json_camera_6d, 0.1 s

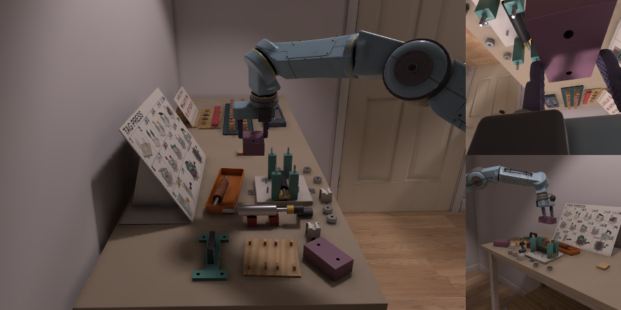R 79 -58 906, 3 79 61, -100 2 2, 53. Base. Camera 529, -3 -91 -41
{"arm": {"position": [0.079, -0.058, 0.906], "rotation": [-0.008, 0.607, -0.795, -1.000, 0.019, 0.025], "gripper": 0.053}, "base": [0.000, 0.000, 0.000]}

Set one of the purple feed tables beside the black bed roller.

{"arm": {"position": [0.108, -0.056, 0.949], "rotation": [-0.009, 0.610, -0.792, -1.000, 0.012, 0.021], "gripper": 0.044}, "base": [0.000, 0.000, 0.000]}
